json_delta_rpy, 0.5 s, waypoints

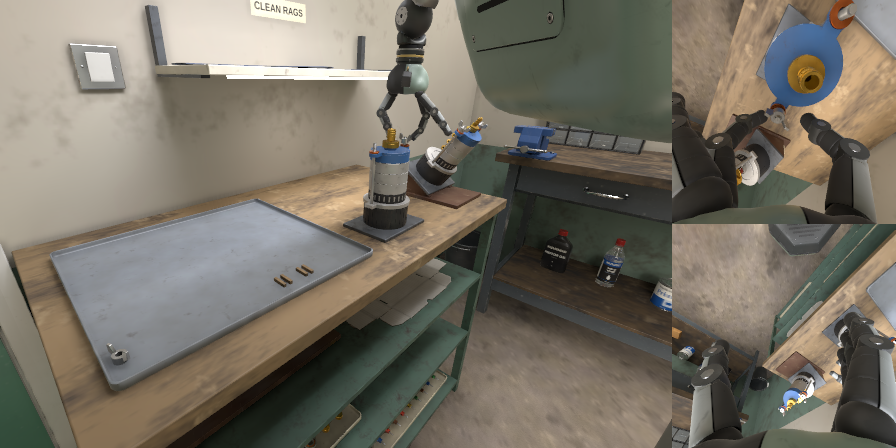R 449 -185 362, 0 0 -100, 0 100 0, 126, tips 0 -75 145, 23 74 147, 0 74 147, -23 74 147. L 659 47 225, 0 1 -100, 31 95 1, 38, tips 0 29 145, 23 -102 129, 0 -27 147, -23 -100 131. Base. Camera -153 219 343, 92 -2 -40, -2 -100 2

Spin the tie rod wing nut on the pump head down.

{"right": {"position": {"x": 0.2, "y": 0.5, "z": 0.0}, "rotation": {"roll": -0.1, "pitch": -0.1, "yaw": 0.0}}, "left": {"position": {"x": 4.1, "y": 34.5, "z": -0.2}, "rotation": {"roll": 0.0, "pitch": 0.1, "yaw": 0.0}, "grip": 0.31, "thumb": {"thumb_x": 0.0, "thumb_y": 0.1, "thumb_z": -0.1}, "index": {"index_x": 0.0, "index_y": 0.1, "index_z": 0.8}, "middle": {"middle_x": 0.0, "middle_y": -1.1, "middle_z": 0.1}, "ring": {"ring_x": 0.0, "ring_y": -2.9, "ring_z": -2.9}}, "base": {"forward": -0.3, "left": 0.2, "turn_left": 0.0}}
